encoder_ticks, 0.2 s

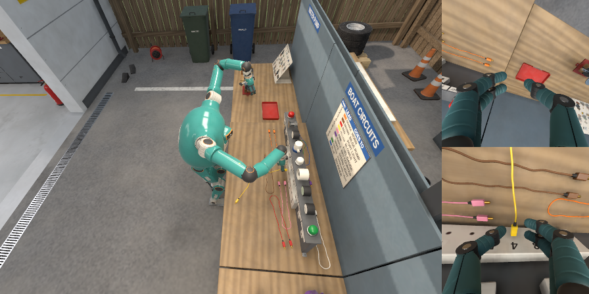R joints 90 60 -79 93 89 -69 -47, 551 -186 908, 16 12 -98, -17 98 9, 30, tips 0 -24 146, 12 23 147, -12 23 147. L joints 145 110 -101 126 110 -99 -26, 337 371 1155, 21 7 -97, -35 94 -1, 28, tips 0 23 145, 12 -22 146, -12 -22 146. Torso joints 466. Base. Camera 261 -1024 2197, -10 61 -78, 99 7 -7
3076,2735,1153,3104,3058,1259,1515,30,0,-24,146,12,23,147,-12,23,147,3699,3303,898,3481,3295,918,1747,28,0,23,145,12,-22,146,-12,-22,146,466,0,0,2048

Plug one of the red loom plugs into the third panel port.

3090,2805,1148,3247,3056,1254,1596,28,0,-24,146,12,23,147,-12,22,147,3698,3302,896,3480,3294,919,1747,29,0,23,145,12,-22,146,-12,-22,146,466,0,0,2048
